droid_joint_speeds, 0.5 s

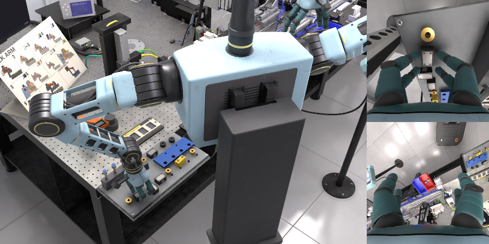R joints 36 120 -11 130 -53 95 120, 290 -347 496, 0 0 -100, 0 100 0, 112, tips 19 -66 131, 19 66 131, -19 66 131, -19 -66 131. L joints 46 73 -121 123 -162 41 108, 175 264 26, 4 -11 -99, 93 37 0, 32, tips 19 25 131, 19 -24 131, -19 -24 131, -19 24 131. Torso joints 923. Base. Camera -758 396 1180, 71 -22 -67, -30 -95 0

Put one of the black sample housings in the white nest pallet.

[-0.01, 0.00, 0.00, 0.00, 0.00, 0.00, 0.00, 0.00, 0.000, 0.000, 0.000, 0.000, 0.000, 0.000, 0.000, 0.000, 0.000, 0.000, 0.000, 0.000, 0.00, 0.00, 0.00, 0.00, 0.00, 0.00, 0.00, 0.94, 0.000, -0.025, -0.001, 0.000, 0.025, 0.000, 0.000, 0.023, 0.000, 0.000, -0.023, 0.000, 0.000, 0.000, 0.000, 0.000]
